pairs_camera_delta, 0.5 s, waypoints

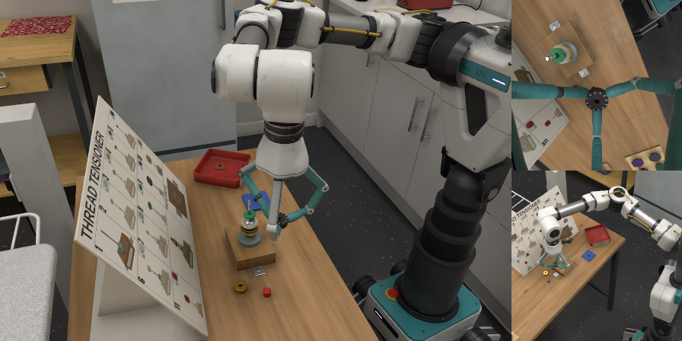R 40 110 749, -1 81 58, 75 39 -54, 27, tips 0 -19 166, 17 10 166, -17 10 167. Camera 640, 1 -81 -58

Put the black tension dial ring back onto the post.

position x=-51 y=-45 z=+48 rotation rx=+0.2 ry=+0.0 rz=-0.1 grip=-15 thumb thumb_x=+0 thumb_y=+5 thumb_z=-3 index index_x=-7 index_y=-3 index_z=-3 middle middle_x=+6 middle_y=-4 middle_z=-3
